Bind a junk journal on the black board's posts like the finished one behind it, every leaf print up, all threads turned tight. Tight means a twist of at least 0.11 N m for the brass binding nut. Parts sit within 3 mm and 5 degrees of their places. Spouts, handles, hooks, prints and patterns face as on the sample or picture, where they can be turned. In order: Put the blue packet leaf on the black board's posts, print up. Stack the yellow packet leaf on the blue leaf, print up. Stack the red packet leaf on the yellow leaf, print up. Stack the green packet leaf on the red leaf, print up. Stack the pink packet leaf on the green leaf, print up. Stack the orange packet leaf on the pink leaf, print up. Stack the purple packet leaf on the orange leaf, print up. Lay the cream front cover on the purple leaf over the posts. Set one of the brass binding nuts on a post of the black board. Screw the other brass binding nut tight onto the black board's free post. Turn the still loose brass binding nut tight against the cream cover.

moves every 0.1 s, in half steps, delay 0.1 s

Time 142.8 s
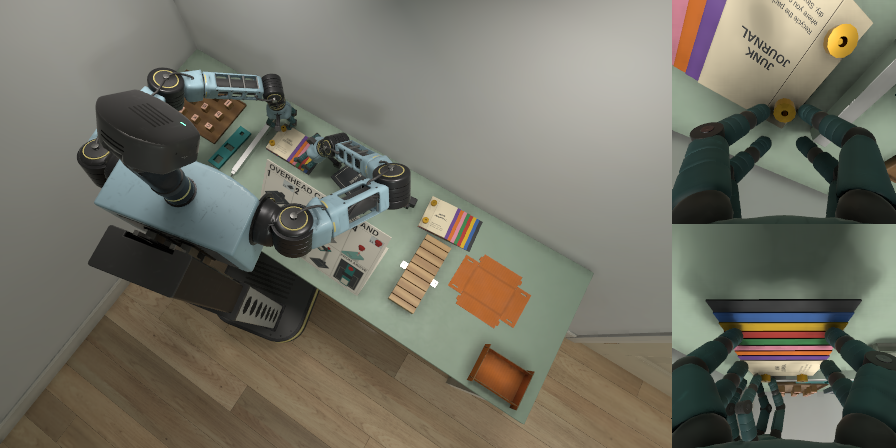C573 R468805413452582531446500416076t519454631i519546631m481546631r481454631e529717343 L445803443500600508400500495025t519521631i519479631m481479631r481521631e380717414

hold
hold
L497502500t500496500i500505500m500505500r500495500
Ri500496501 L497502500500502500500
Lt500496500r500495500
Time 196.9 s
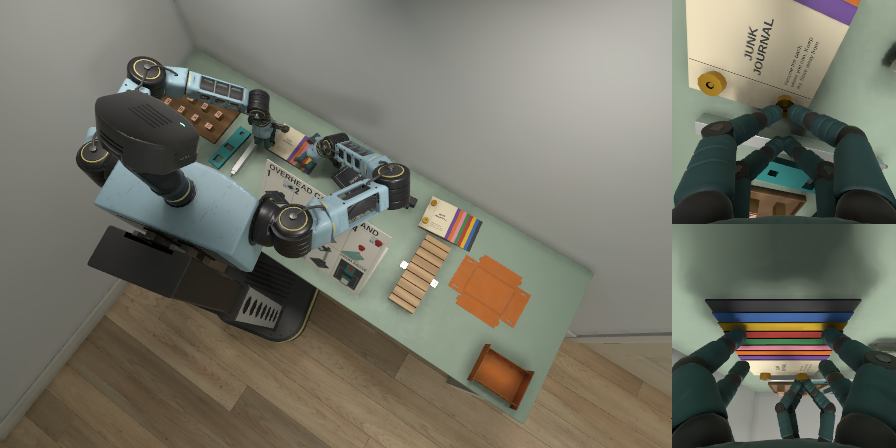C573 R468805413452582531446500416069t518457631i519543631m481544631r481456631e529717343 L431802426493600504455501411004t519511628i519491629m481495631r481504631e369711418

L515508513499654502500i500534475m500539467r500460465
L518508510499654502500t500477486i500535474m500540466r500460464
L516508506499628502500t501476486i500536473m500540465r500459463
L510508501500582503500t501476485i500536472m500541463r500459462
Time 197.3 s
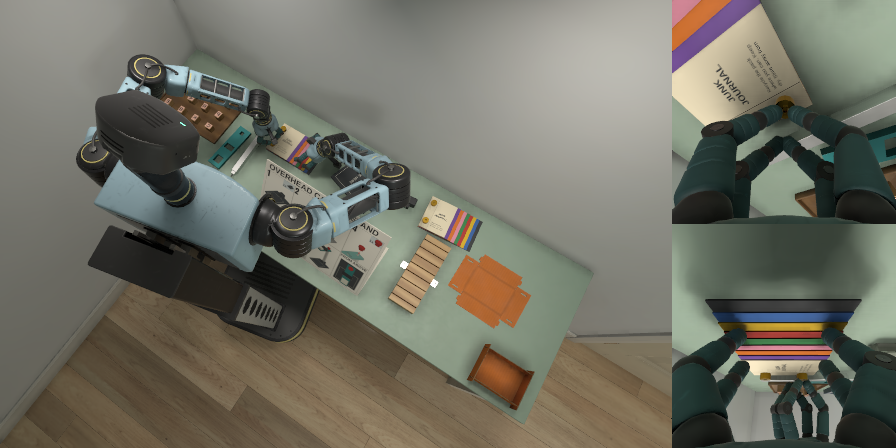C573 R468805413452582532446500416069t518457631i519543630m481544631r481456631e529717343 L434802428498600508404500473004t518511629i519491629m481495631r481504631e370709418

hold
hold
hold
L498508499500502500500
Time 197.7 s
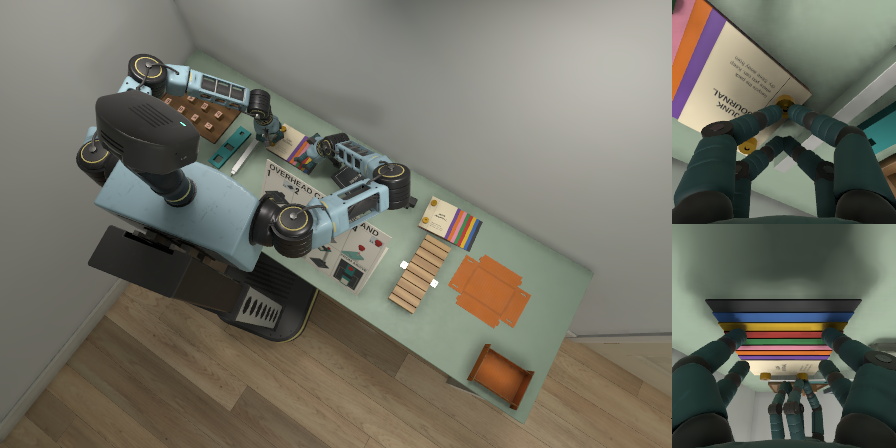C573 R468805413452582532446500416069t518457631i519543630m481544631r481456631e529717343 L435802428499600508401500490004t519511629i519491629m481495631r481504631e370709418

hold
hold
L497504497t499476486i500535473m500540465r500459463
L497500497500498500500t499483491i500527483m500530477r500469476
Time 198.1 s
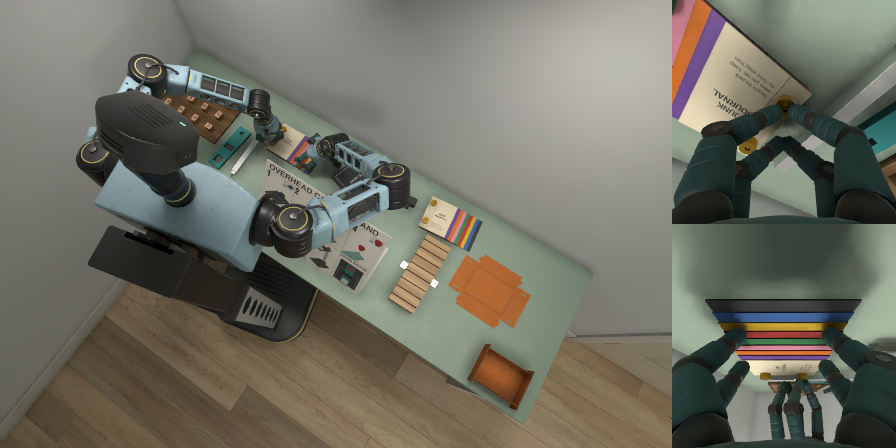C573 R468805413452582532446500416069t518457631i519543630m481544631r481456631e529717343 L435802428499600508400500490004t519511629i519491629m481495631r481504631e370709418

L497498497502496501500t499498499i500507497m500506494r500494494
Lt500509502i500490502m500487500r500514499
L498498499500496500500t500511503i500487503m500485501r500517501
L498500499500490500500t500511503i500486503
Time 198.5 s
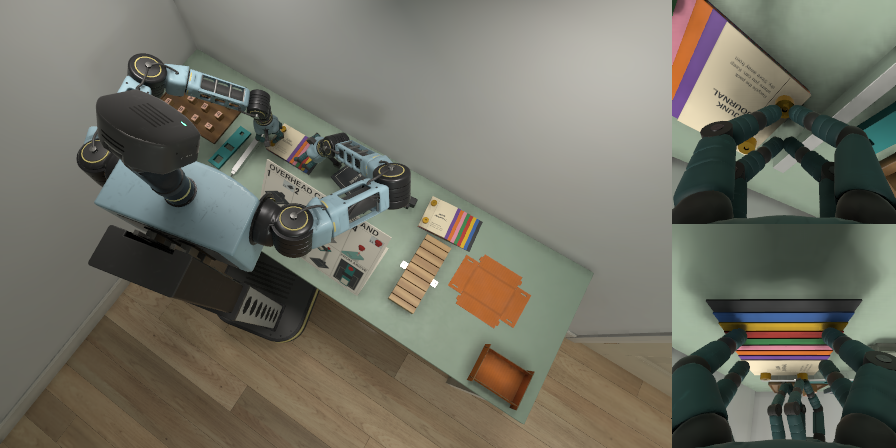C573 R468805413452582532446500416069t518458631i519543630m481544631r481456631e529717343 L435802428499600509401500488016t519517630i519485630m481487630r481513630e370709418

L493502499500456500500t500505501r500508501
L487502497500414500500t500501500i500498500
L484502491500382500500t500499500
L482502487500364500500e498506499
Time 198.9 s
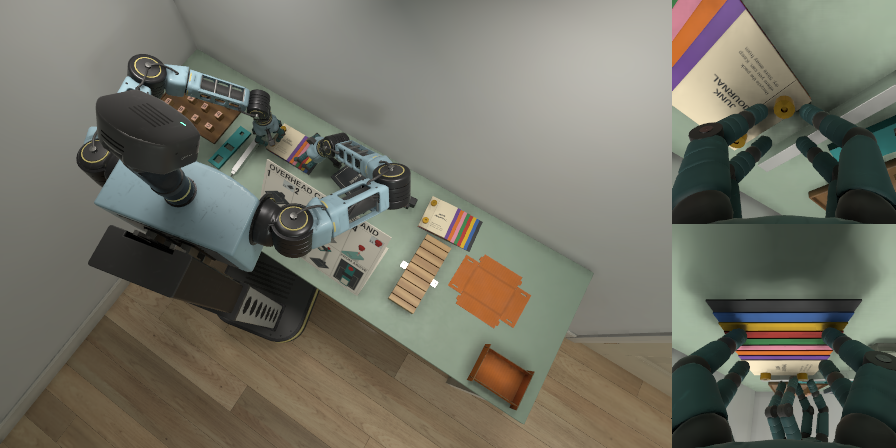C573 R468805413452582532446500416069t518457631i519543631m481544631r481456631e529717343 L433802428496600508412500452028t519522631i519478631m481480631r481521631e369710418

L485502484500358500500i500501500
L489500482500354500500
L493500481500354500500
L496500478500354500500
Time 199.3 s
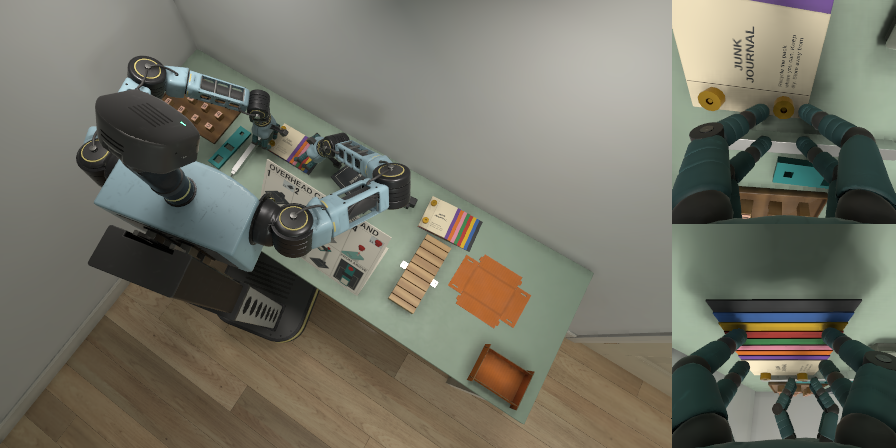C573 R468805413452582532446500416069t518457631i519543631m481544631r481456631e529717343 L431802425492600502475500403026t519521631i519479631m481479631r481521631e369711417

L501502477500354500500
L506502478500354500500
L509502481500354500500
L512502484500354500500e496510499
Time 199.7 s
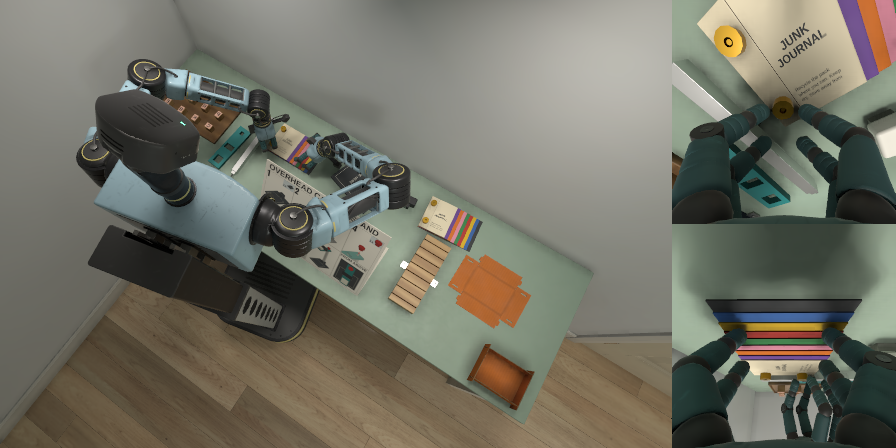C573 R468805413452582532446500416069t518457631i519543631m481544631r481456631e529717343 L432803421493600495555500416026t519521631i519479631m481479631r481521631e367714417

L515500486500354500500
L516500490500362500500
L514500493500400500500
hold
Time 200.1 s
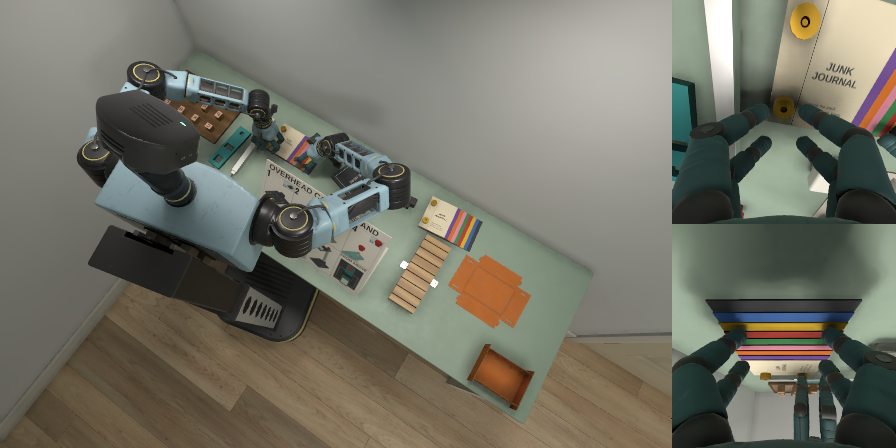C573 R468805413452582532446500416069t518457631i519543631m481544631r481456631e529717343 L434803419498600492597500477026t519521631i519479631m481479631r481521631e367715417

hold
hold
hold
hold
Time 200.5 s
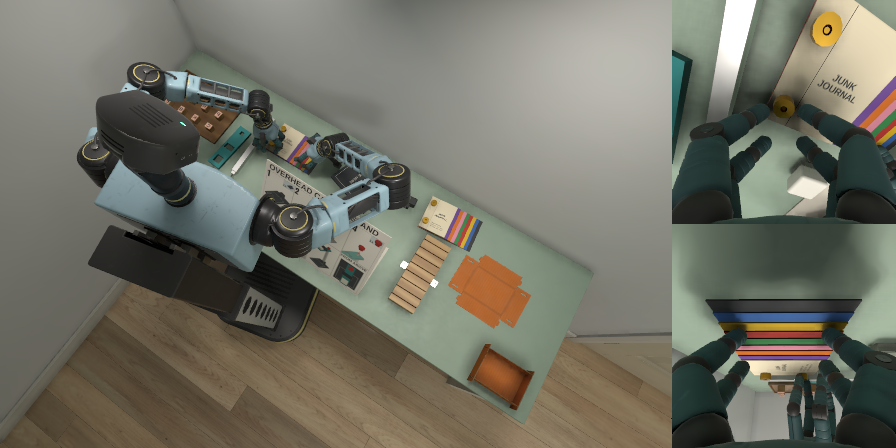C573 R468805413452582532446500416069t518457631i519543631m481544631r481456631e529717343 L435803419499600492599500486026t519521631i519479631m481479631r481521631e367715417

Lt500494500i500505500m500506500r500494500
hold
Lt500494500i500505500m500506500r500494500
Lt500494500i500505500m500506500r500494500
Lt500499500i500501500m500506500r500494500
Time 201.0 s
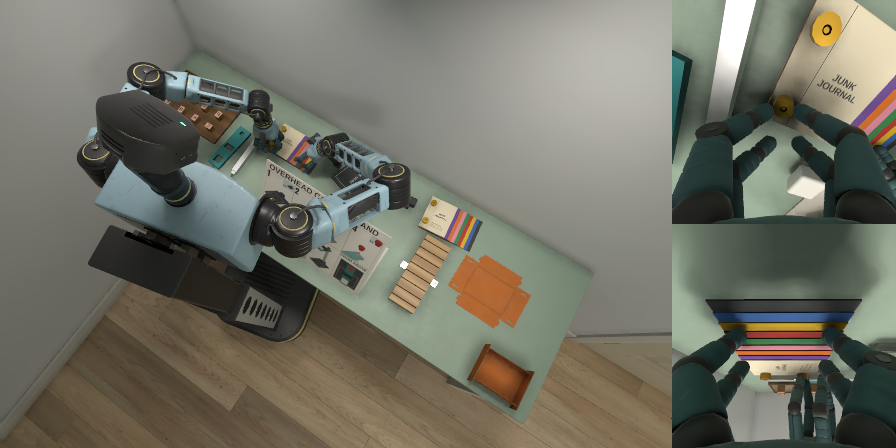C573 R468805413452582532446500416069t518457631i519543631m481544631r481456631e529717343 L435803419499600492599500486016t519515632i519483632m481486631r481514631e367715417

Lm500506500r500494500
Lt500500499m500506500r500494500
Lm500506499r500494499
Lt500492497i500511496m500509496r500491496
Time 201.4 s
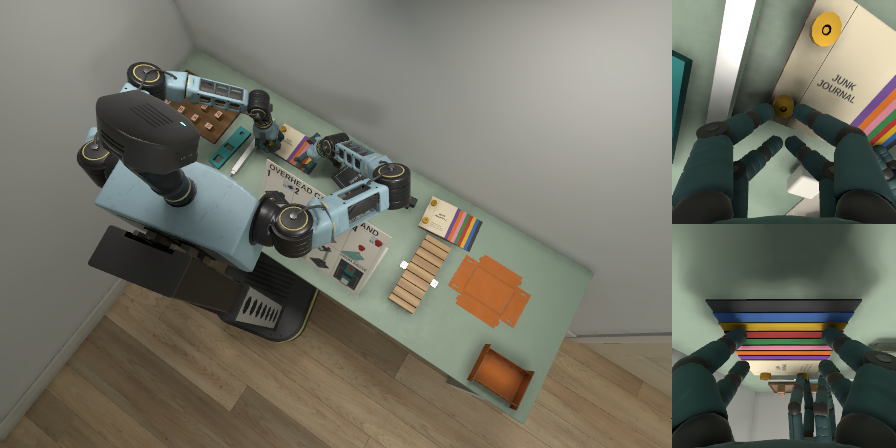C573 R468805413452582532446500416069t518457631i519543631m481544631r481456631e529717343 L435803419499600492599500486017t519516632i519483632m481493631r481507631e367715417

Lt500480491i500528486m500524485r500476485
Lt500473486i500537477m500533475r500467475
Lt500481490i500529483m500528481r500472481
L499504502m500528480r500472480
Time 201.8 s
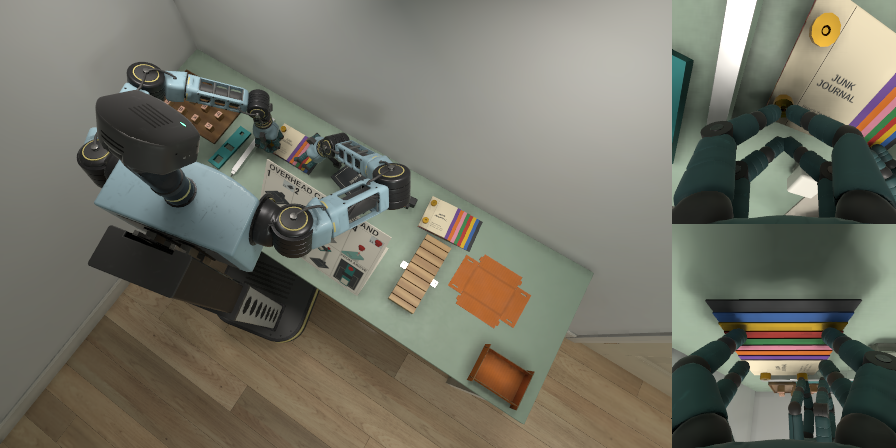C573 R468805413452582532446500416069t518457631i519543631m481544631r481456631e529717343 L435802419499600492599500486004t518509629i519490629m481495630r481505630e366715417

Lt500481490i500528482m500529479r500471479
L495506503499524502500i500529481m500530478r500470478
L489508506499568502500t500480489i500530480m500531477
L484510510499608502500t500479488i500531479m500531476r500469476
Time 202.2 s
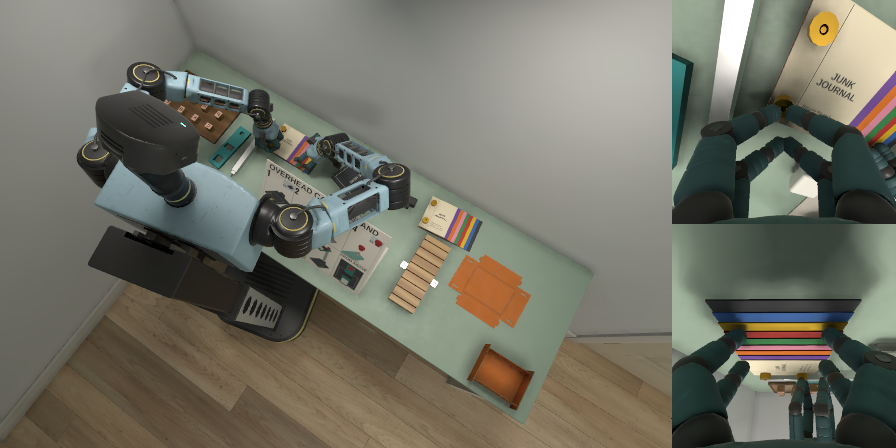C573 R468805413452582532446500416069t518457631i519543631m481544631r481456631e529717343 L434802419498600492597500474003t518509629i519490629m481495630r481505630e367715417

L481510513498632499500i500532479m500532475r500468475
L483510517497642500500t501478487i500533477m500533474r500467474
L486510519499644502500
L490510521499646502500t501477486i500534475m500534472r500466472
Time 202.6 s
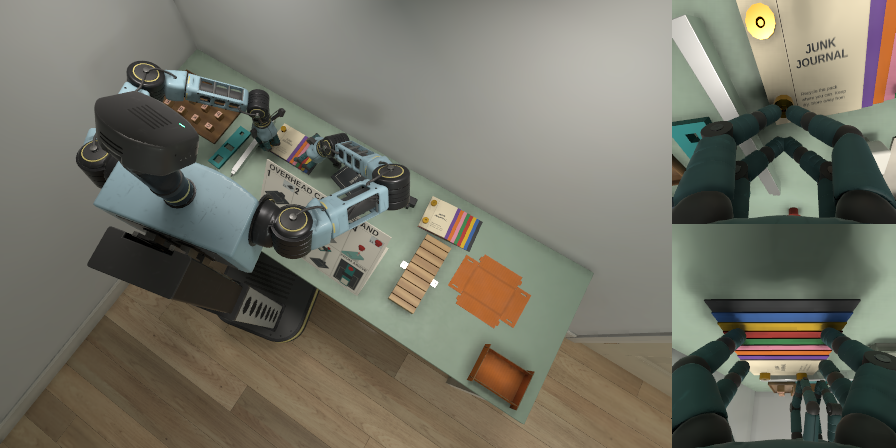C573 R468805413452582532446500416069t518457631i519542631m481544631r481456631e529717343 L432802421493600496552500414003t518509629i519490629m481495630r481505630e367714417

L495510524499646502500t500476486i500535475m500535471r500465471
L500510524499646502500t500475485i500536474m500536470r500464470
L504510522499646502500t500475484i500537472m500536468r500463468e513488501
L508510521499646502500t501474483i500537471m500537467e513486501
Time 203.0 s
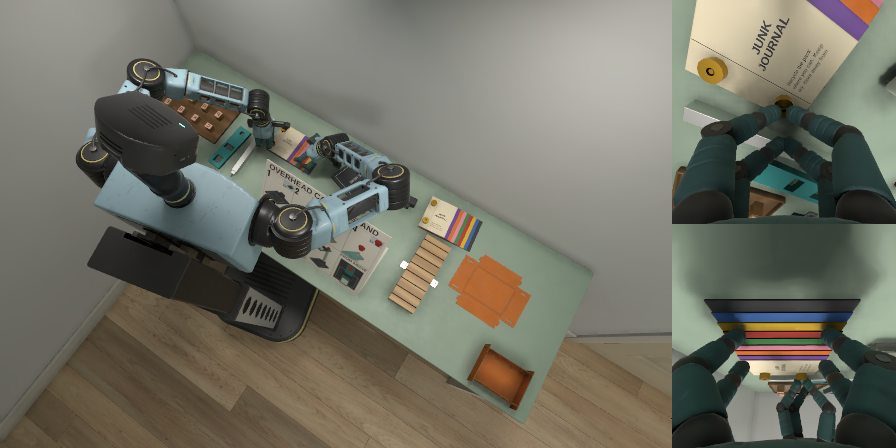C573 R468805413452582531446500416069t518457631i519542631m481544631r481456631e529717343 L431802425492600502473500404003t518509629i519490629m481495630r481505630e368712417

L513510519499648502500
L515510516500648500500
L519510511500646500500
L518510507502622501500
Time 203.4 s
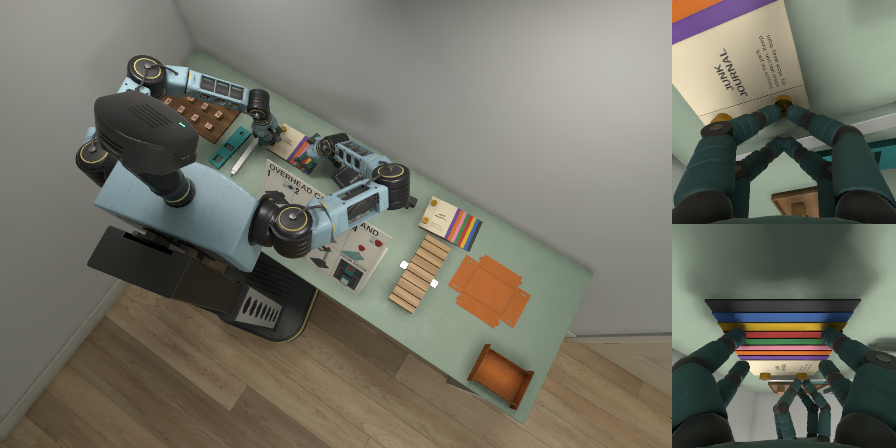C573 R468805413452582531446500416069t518457631i519543630m481544631r481456631e529717343 L433802428497600507411500455003t518509629i519490629m481496630r481505630e369710418

L512510505502578501500
hold
hold
L500510500
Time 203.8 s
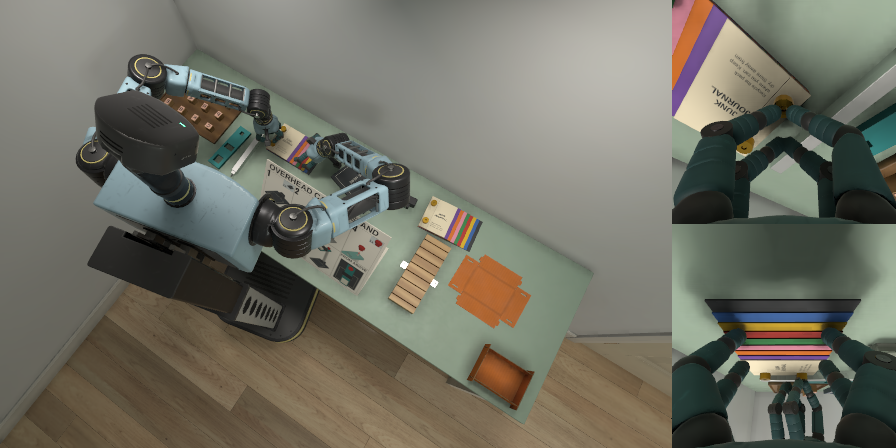C573 R468805413452582532446500416069t518457631i519543630m481544631r481456631e529717343 L435802428499600508401500487003t518509629i519490629m481496630r481505630e370709418

hold
L500508500t500475484i500537472m500536468
L500504500t500482490i500528482m500527480r500473480
L500500500500498500500t500498498i500508496m500504495r500496495
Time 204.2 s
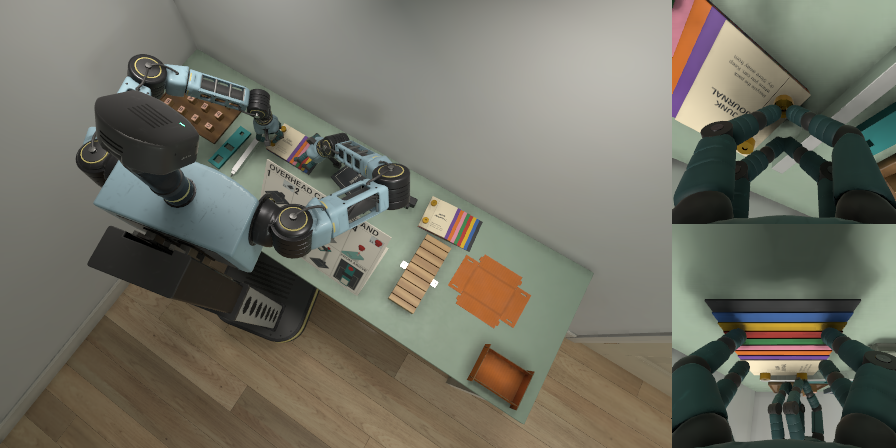C573 R468805413452582532446500416069t518457631i519543630m481544631r481456631e529717343 L435802428499600508401500488003t518509629i519490629m481495630r481505630e370709418

Lt500510502i500491502m500486501r500514501
L500500500500496500500t501512502i500488502m500484502r500516502
L498498499502496501500t501513503i500486503
L496500499502490501500
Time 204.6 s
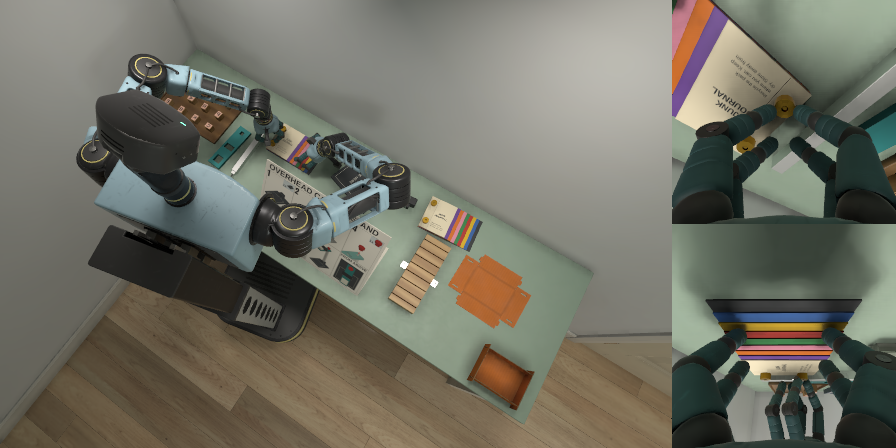C573 R468805413452582532446500416069t518457631i519543630m481544631r481456631e529717343 L435802428499600508401500486024t519520631i519481631m481482631r481518631e370709418

L491500498502454501500t500501500i500497500
L488500495500414500500i500501500r500501500
L484500491500380500500
L482502487500364500500
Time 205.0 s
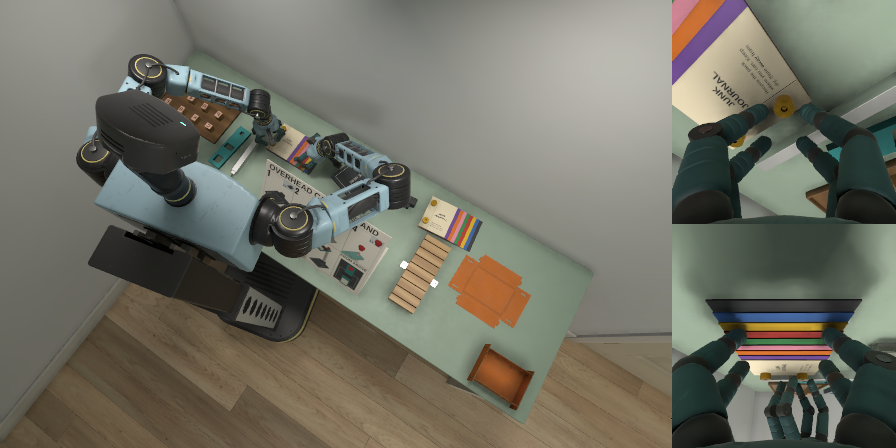C573 R468805413452582532446500416069t518457631i519543630m481544631r481456631e529717343 L433802428495600507414499450027t519522631i519478631m481479631r481521631e370710418

L485502484500356500500
L489500482502354501500
L494500479502352501500e498508499
L498500477502352501500e498508499
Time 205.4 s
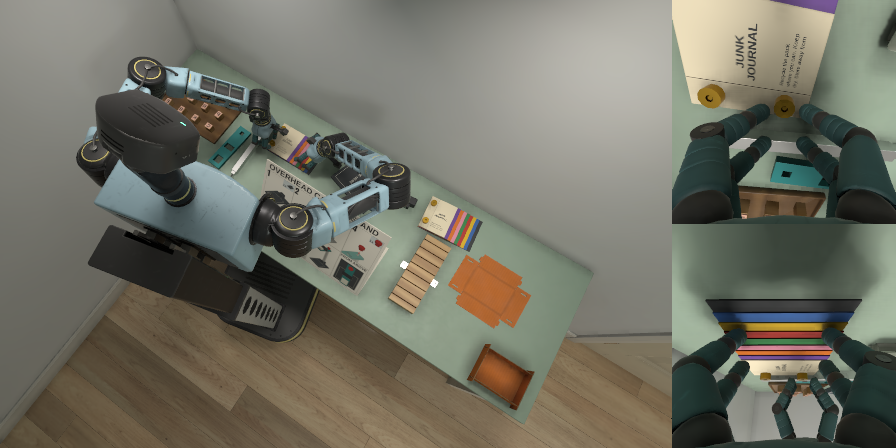C573 R468805413452582532446500416069t518457631i519543630m481544631r481456631e529717343 L431802425491600501478500402026t519522631i519479631m481479631r481521631e369712417

L503502479500352500500e498508499
L504502480500354500500e491512498
L509500481500354500500e491512498
L513500482502354501500
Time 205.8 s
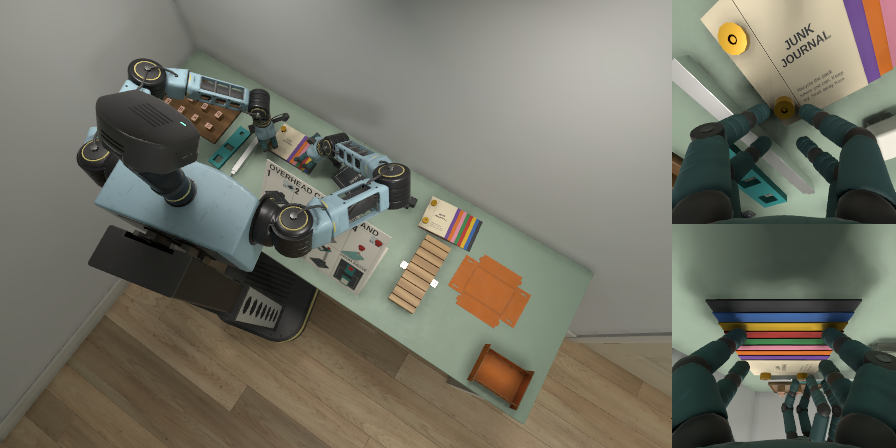C573 R468805413452582532446500416069t518457631i519543630m481544631r481456631e529717343 L432802421493600495558500418026t519522631i519479631m481479631r481521631e368713417

L516500488502352501500
L519502490502352501500
L521502497500352500500
L521502500500354500500
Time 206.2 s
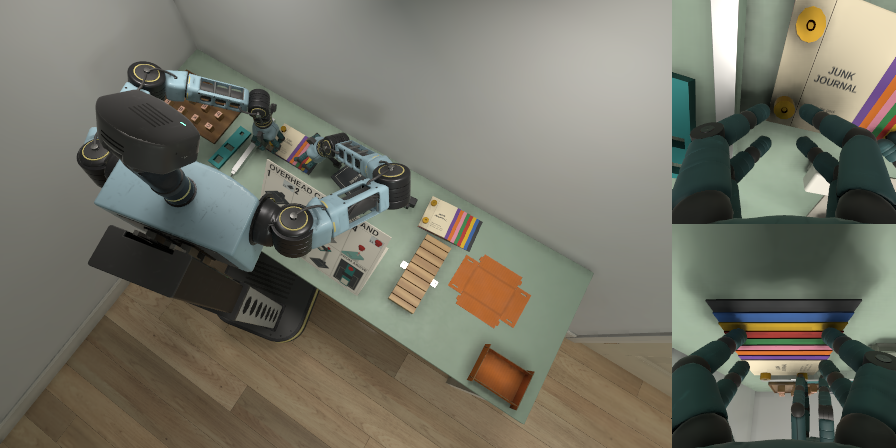C573 R468805413452582532446500416069t518457631i519543630m481544631r481456631e529717343 L435803419499600492599501489026t519522631i519479631m481479631r481521631e367716417

L520500504500354500500
L519500509500354500500
L516500512500352500500
L514500515500352500500e498504499
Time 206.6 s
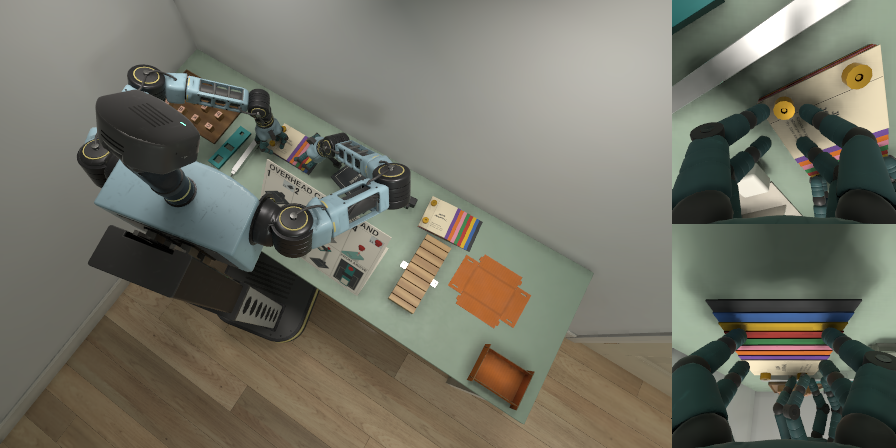C573 R468805413452582532446500416069t518457631i519543630m481544631r481456631e529717343 L438803421505600493575501566026t519522631i519479631m481479631r481521631e366718416

L511502518500352500500
L507502519502352501500
L503502521502352501500
L499500520500360500500
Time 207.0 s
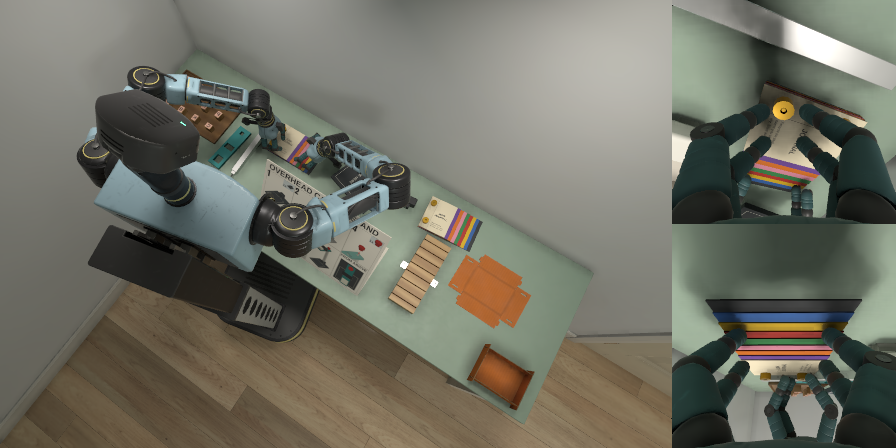C573 R468805413452582532446500416069t518457631i519543630m481544631r481456631e529717343 L440803424508600500501500600026t519522631i519479631m481479631r481521631e366719416

L495500514501400498500
L498500509501444498500
hold
hold
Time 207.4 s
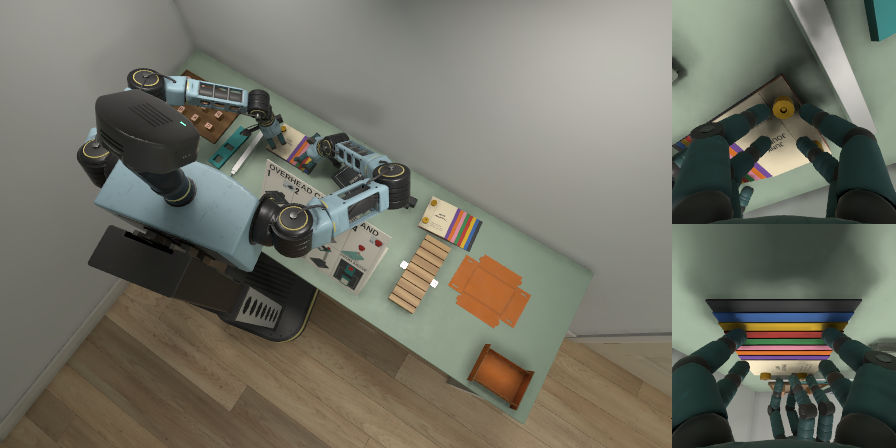C573 R468805413452582532446500416069t518457631i519543630m481544631r481456631e529717343 L440803426508600504458500591026t519522631i519479631m481479631r481521631e365720416

hold
L498500499
hold
Lt500495500i500505500m500505500r500495500
hold
Lt500495500i500505500m500505500r500495500
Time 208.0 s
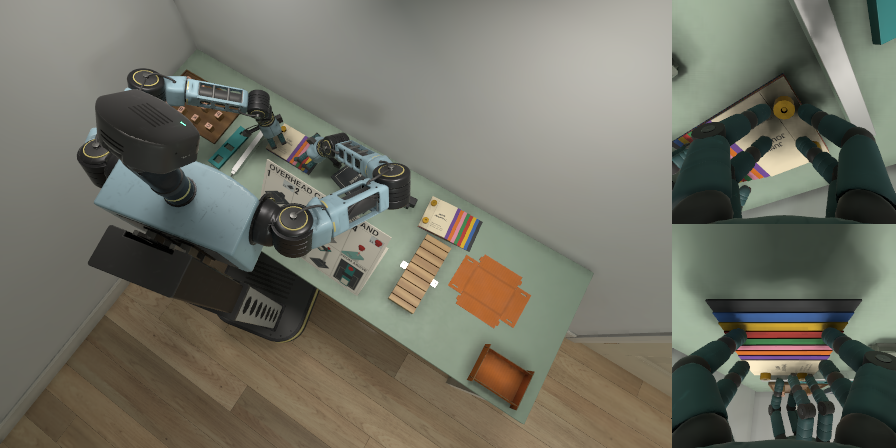C573 R468805413452582532446500416069t518457631i519543630m481544631r481456631e529717343 L440803426508600504458500591020t519518631i519482631m481482631r481518631e365720416

Lt500495500i500505500m500505500r500495500
Lt499500500i500501500m500505500r500495500
Lt500501500m500505500r500495500
Li500500499m500505500r500495500
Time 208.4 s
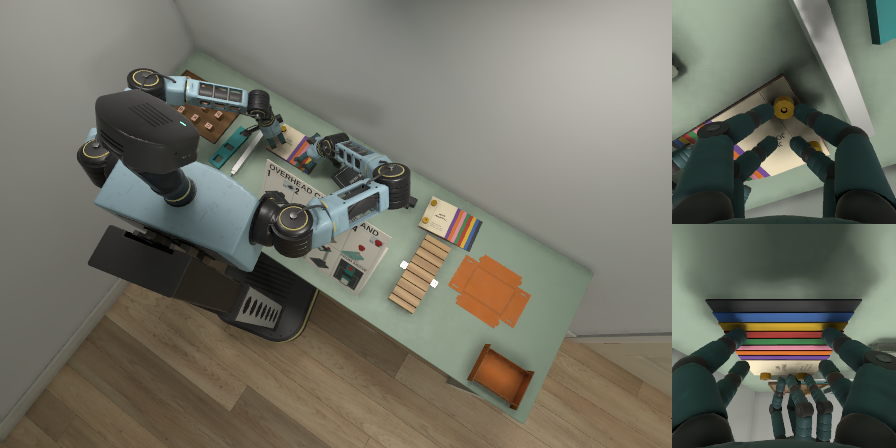C573 R468805413452582532446500416069t518457631i519543630m481544631r481456631e529717343 L440803426508600504458500591018t518517631i519483632m481488631r481512631e365720416

Lm500505500r500495500
Lm500505500r500495500
Lm500505500r500495500
Lt500493498i500510497m500508496r500492496
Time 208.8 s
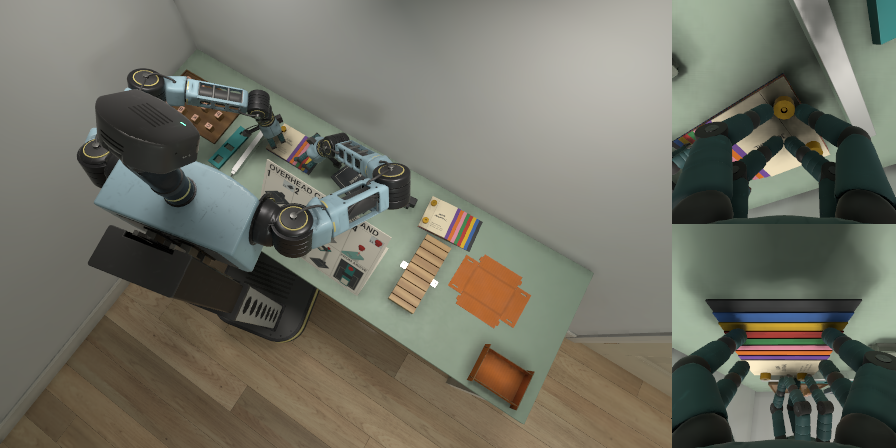C573 R468805413452582532446500416069t518457631i519543630m481544631r481456631e529717343 L440803426508600504458500591019t519518631i519483631m481493631r481507631e365720416

Lt500481492i500527487m500524485r500476485
Lt500472484i500540474m500536470r500464470
Lt500476486i500536477m500534473r500466473
Lt500479488i500533478m500535473r500466473
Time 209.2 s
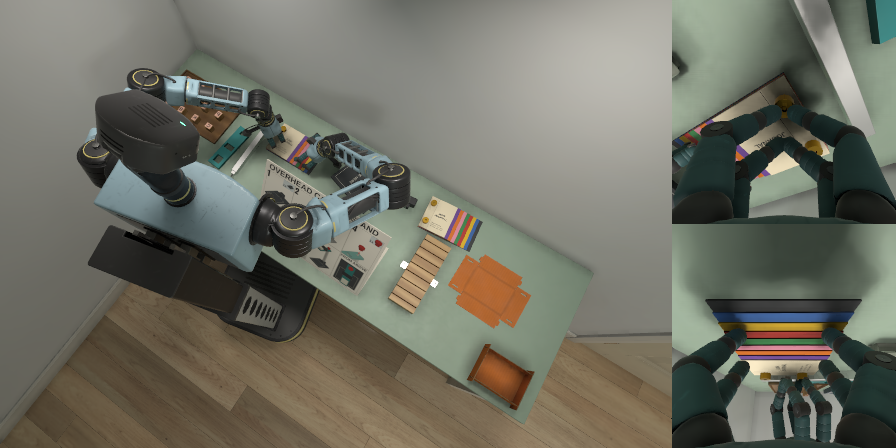C573 R468805413452582532446500416069t518457631i519543631m481544631r481456631e529717343 L440802426508600504458500591004t519510629i519490629m481495630r481505630e365720416

L497504500499502502500t500478488i500533477m500535472r500465472
L497506495499528502500t500477487i500534476m500536471r500464471
L499506489500570500500t500477486i500535474m500537469r500464469
L499508483500610500500t500476485i500536473m500537468r500463468
L497508479500634500500i500536472m500538467r500462467
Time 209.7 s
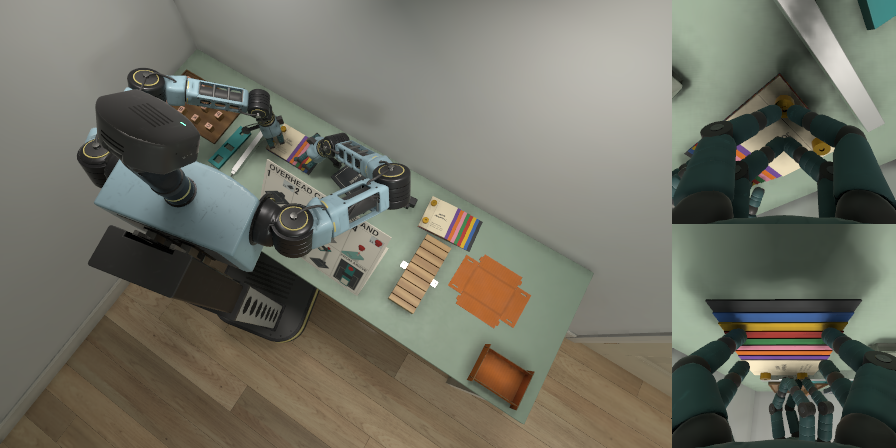C573 R468805413451582532446500416069t518457631i519543631m481544631r481456631e529717343 L440802424508600501487500599004t519510629i519490629m481495630r481505630e365719416

L493508478500644500500
L489508480498646499500
L485508481498648499500e507490504
L482508484498648499500
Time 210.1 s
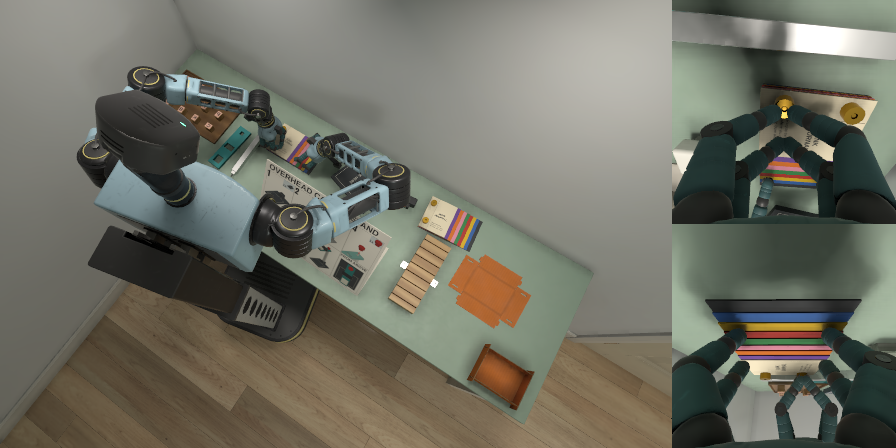C573 R468805413451582532446500416069t518457631i519543631m481544631r481456631e529717343 L439802421506600495563500578004t518510629i519490629m481495630r481505630e366718416

L478508489498648499500
L477508493497648500500
L476508497497650500500
L475508502497650500500
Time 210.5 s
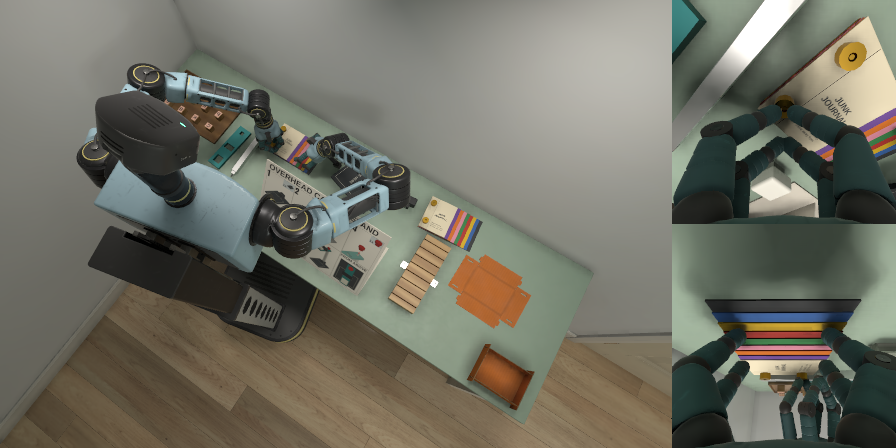C573 R468805413451582532446500416069t518457631i519543631m481544631r481456631e529717343 L436803419500600492600500505004t519510629i519490629m481495630r481505630e367716417

L476508506498650499500
L478508510498648499500
L483508514499648502500
L486508517499648502500
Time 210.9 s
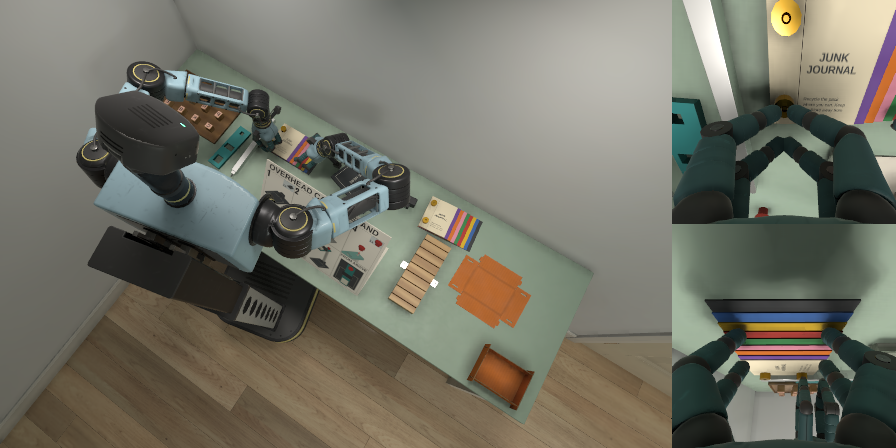C573 R468805413452582532446500416069t518457631i519543631m481544631r481456631e529717343 L432803420494600494571500430004t519510629i519490629m481495630r481505630e367714417

L489508519499650502500
L494508522497650500500e511486502
L497508519499626502500
L498508511499580502500
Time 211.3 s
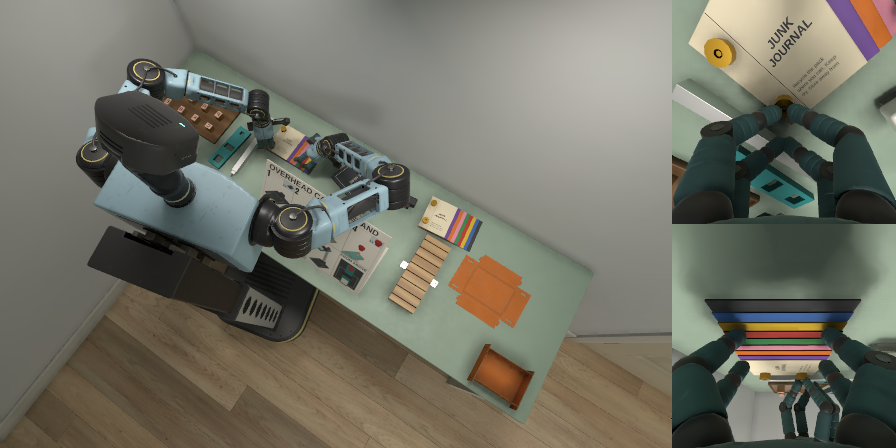C573 R468805413452582532446500416069t518457631i519543631m481544631r481456631e529717343 L431802424492600500498500400004t520510628i519490628m481495630r481505630e368712417

L499508504
L499508502499516502500
hold
L498508499
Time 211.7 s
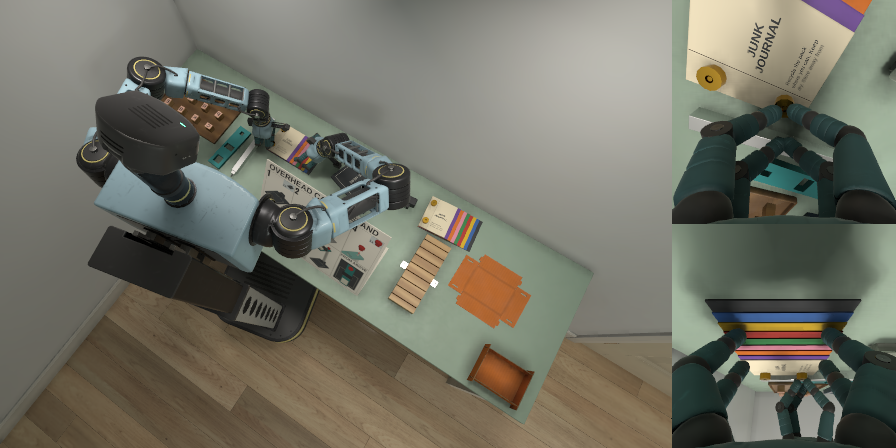C573 R468805413452582532446500416069t518457631i519543631m481544631r481456631e529717343 L431802425492600501482500402004t520510629i519490628m481495630r481505630e368711418

hold
Rt500498500 Li500536473
Rt500497500i500504501m500502500r500498500 L498504499t499486492i500525485m500526481r500474481
Rt500495500i500506501m500504500r500496500 L498500499t499506500i500499498m500497497r500503497
Rt501493500i500507501m500505500r500495500 L498498499t499521502i500479502m500475501r500525501
R498510496t501493500i500508501 L500494497t499524503i500474503m500472502r500528502
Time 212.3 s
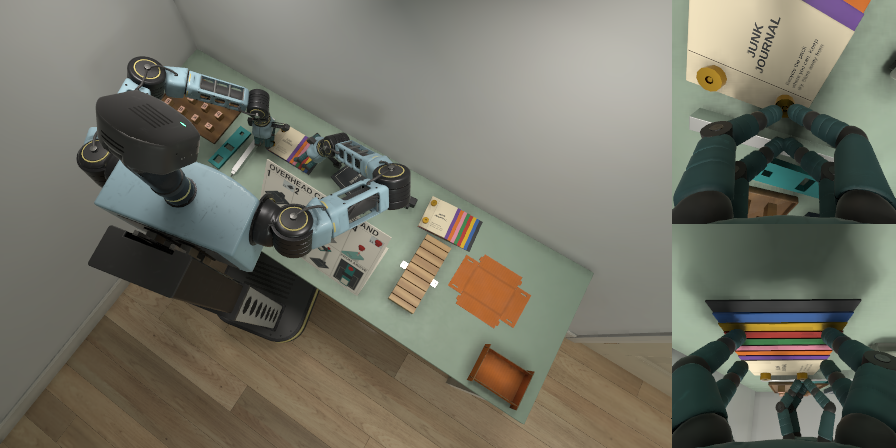C573 R468805413451582531446500416072t518455631i519543631m481547632r481453631e529717342 L431803425492600501482500402013t519517629i519488628m481490629r481510629e368711418

R498500496t501493500i500509500 L500486497t499520502i500474503m500477502r500523502
R500486494i500510500 L498474499500496500500t499507501i500489501
R505464494501502498500t501496499i500510499e512474492 L500454500500476500500t500501500i500498500
R512440492t501499499i500503499e520460483 L497434497500452500500t500498500
